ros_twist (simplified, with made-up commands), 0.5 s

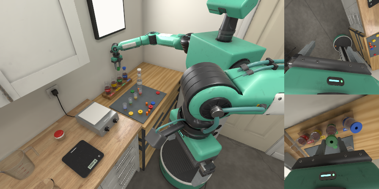R 542 -722 237, 0 0 -100, -85 -53 0, 41. L 542 449 589, 0 0 -100, 0 -100 0, 110. Base. Camera 689 583 932, -23 -74 -64, -95 30 -1

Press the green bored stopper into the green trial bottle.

right_twist: {linear: {x: 0.000, y: 0.002, z: -0.001}, angular: {x: 0.00, y: 0.00, z: 0.00}}
right_gripper: {position: 0.031}
left_twist: {linear: {x: 0.000, y: 0.001, z: 0.000}, angular: {x: 0.00, y: 0.00, z: 0.00}}
left_gripper: {position: 0.110}
cmd_vel: {linear: {x: 0.000, y: 0.000}, angular: {z: 0.000}}
